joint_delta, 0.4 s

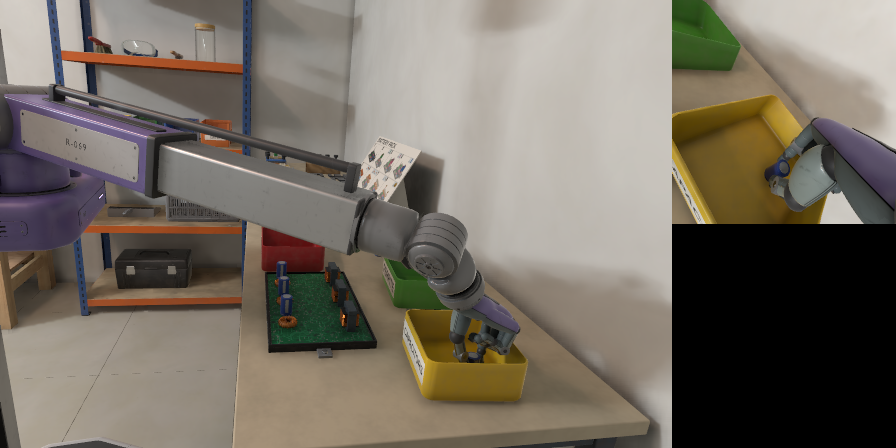R joints 38 83 300 30 -59 -56, 767 -451 36, 0 0 -100, 99 13 0, 1, tips 15 31 122, 17 62 122, 7 32 70, -8 29 65, -16 31 56. Torso joints 687. Base. Camera 372 -958 417, 28 92 -28, 96 -28 6

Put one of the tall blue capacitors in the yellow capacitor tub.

R500501500500499501502t501498500i499501500m500500500r500501499l500500501 B500500500
